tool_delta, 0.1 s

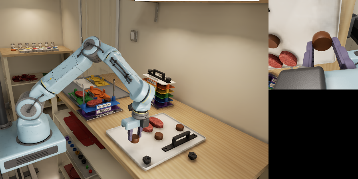R 46 480 727, -1 100 1, -80 -1 -59, 37. Base. Camera 546, 2 36 93, 100 -6 0

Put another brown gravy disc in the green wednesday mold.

R482499495500500500492
